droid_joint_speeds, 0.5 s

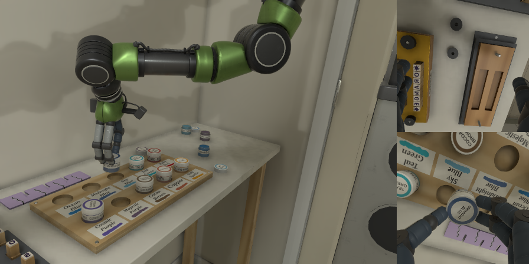R joints -46 17 71 -37 -101 -73, 449 74 90, -1 1 -100, -45 90 1, 33, tips 0 -27 144, 12 24 146, -12 22 146. L joints 47 42 34 -28 -111 -47, 409 640 118, -7 -8 -99, -100 -5 7, 126, tips 0 75 145, 12 -74 147, -12 -74 147. Torso joints 788. Base. Camera -63 523 378, 49 -81 -31, -84 -54 8

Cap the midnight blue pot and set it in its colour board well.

[-0.06, 0.17, -0.39, -0.01, 0.26, 0.02, 0.86, 0.000, 0.000, 0.000, 0.000, 0.000, 0.000, 0.000, 0.000, 0.000, 0.00, -0.01, 0.02, 0.00, -0.01, 0.00, 0.00, 0.000, 0.000, 0.000, 0.000, 0.000, 0.000, 0.000, 0.000, 0.000, 0.000, 0.000, 0.000, 0.000]
